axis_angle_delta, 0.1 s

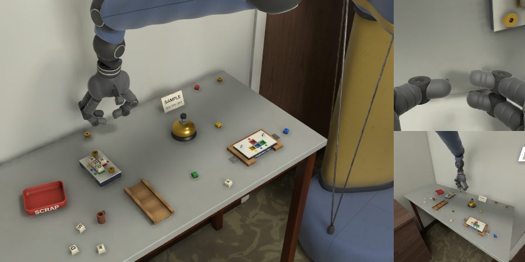R 197 -977 73, -17 -12 -98, 34 -94 6, 20, tips 0 -22 158, 15 20 160, -15 21 160. Camera 1293 -825 919, -77 7 -64, 9 100 0

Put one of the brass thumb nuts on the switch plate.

position: -0.9 -4.7 -2.6; rotation: -0.88 -0.47 0.01 0.7; gripper: 2.0; thumb: 0.0 -0.1 0.0; index: 0.0 0.0 0.0; middle: 0.0 0.0 0.0
